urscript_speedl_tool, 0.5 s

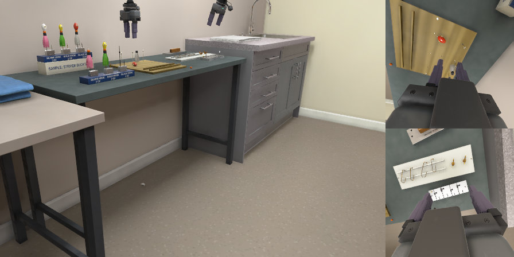R 140 57 2113, -27 94 21, 61 0 80, 94. L -317 118 1666, 0 100 0, -90 0 43, 34. Base. Camera 1099, 1 35 94, 100 -3 0

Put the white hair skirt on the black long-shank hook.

speedl(in_tool([0.000, 0.000, 0.000, 0.00, 0.00, 0.00]), a=5) # right
rq_move(0) # right
speedl(in_tool([-0.146, 0.049, 0.054, 0.00, 0.00, 0.28]), a=5) # left
rq_move(163) # left
set_base([0.000, 0.000, 0.000])
